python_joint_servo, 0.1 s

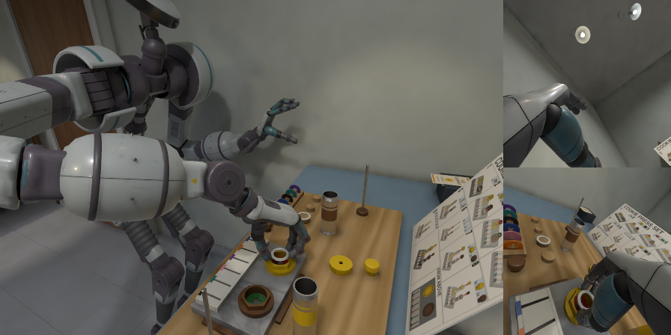R joints 123 64 -114 121 61 -35 30, 644 -195 82, 3 3 -100, 76 65 4, 39, tips 22 29 154, 34 87 155, 9 88 155. L joints -9 13 17 141 12 21 5, 477 313 249, 100 -1 -2, -2 9 -100, 119, tips 21 14 152, 30 -130 154, 6 -130 154. Torso joints 421. Base. Camera 876 -690 543, -47 79 -40, 87 49 -5
right.servo_j([2.141, 1.123, -1.994, 2.115, 1.073, -0.608, 0.521])
right.gripper.move(0.039)
right.move_thumb(0.022, 0.029, 0.154)
right.move_index(0.034, 0.087, 0.155)
right.move_middle(0.009, 0.088, 0.155)
left.servo_j([-0.159, 0.233, 0.300, 2.463, 0.210, 0.363, 0.092])
left.gripper.move(0.119)
left.move_thumb(0.021, 0.014, 0.152)
left.move_index(0.030, -0.130, 0.154)
left.move_middle(0.006, -0.130, 0.154)
torso.move(0.421)
base.move(0.000, 0.000, 0.000)

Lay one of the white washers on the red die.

right.gripper.move(0.040)
right.move_thumb(0.021, 0.028, 0.153)
right.move_index(0.034, 0.088, 0.155)
right.move_middle(0.009, 0.089, 0.155)
left.move_thumb(0.021, 0.013, 0.152)
